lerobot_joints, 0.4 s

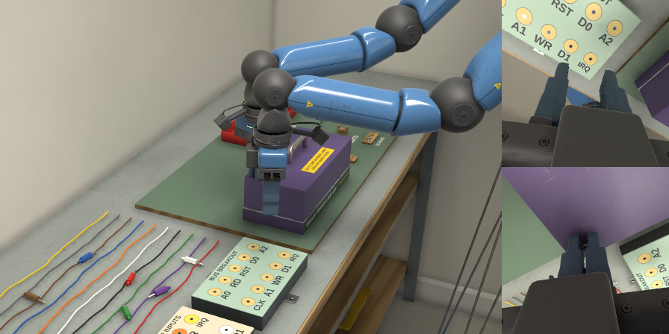R joints -20 43 45 0 -88 160, 632 -17 131, -1 0 -100, -64 76 1, 8. L joints -5 34 66 0 -100 0, 628 167 159, 0 0 -100, -9 -100 0, 36. Torso joints 819. Base. Camera 788 1435 873, -9 -89 -45, -100 8 2
{"right_j1.pos": -19.7, "right_j2.pos": 42.8, "right_j3.pos": 45.1, "right_j4.pos": 0.2, "right_j5.pos": -88.4, "right_j6.pos": 159.5, "right_grip.pos": 8, "left_j1.pos": -5.0, "left_j2.pos": 33.8, "left_j3.pos": 66.4, "left_j4.pos": 0.1, "left_j5.pos": -100.4, "left_j6.pos": 0.0, "left_grip.pos": 38, "t1.pos": 819.2, "forward.pos": 0.0, "left.pos": 0.0, "turn_left.pos": 0.0}

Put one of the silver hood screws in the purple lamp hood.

{"right_j1.pos": -19.6, "right_j2.pos": 43.3, "right_j3.pos": 43.9, "right_j4.pos": 0.2, "right_j5.pos": -87.8, "right_j6.pos": 159.5, "right_grip.pos": 21, "left_j1.pos": -5.0, "left_j2.pos": 33.8, "left_j3.pos": 66.3, "left_j4.pos": 0.1, "left_j5.pos": -100.3, "left_j6.pos": 0.0, "left_grip.pos": 18, "t1.pos": 819.0, "forward.pos": 0.0, "left.pos": -0.1, "turn_left.pos": 0.0}
